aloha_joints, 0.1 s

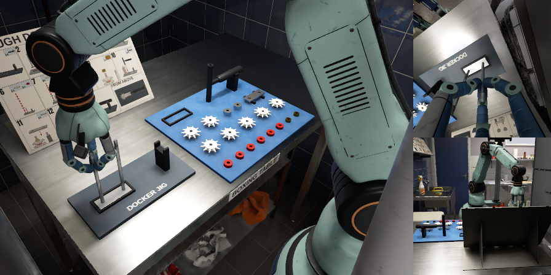R joints -27 19 98 -4 56 3, 433 216 141, 1 0 -100, 90 43 0, 3, tips 0 -9 145, 9 5 146, -8 5 145. Torso joints 283. Base. Camera -13 423 598, 47 -60 -65, -77 -64 4
[-0.466, 0.327, 1.712, -0.075, 0.985, 0.055, 0.02, 0.000, -0.009, 0.145, 0.009, 0.005, 0.146, -0.008, 0.005, 0.145, 0.283, 0.000, 0.000, 0.000]

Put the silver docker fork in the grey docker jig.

[-0.470, 0.334, 1.712, -0.078, 0.978, 0.061, 0.00, 0.000, 0.000, 0.140, -0.002, -0.002, 0.140, 0.004, -0.003, 0.138, 0.283, 0.000, 0.000, 0.000]
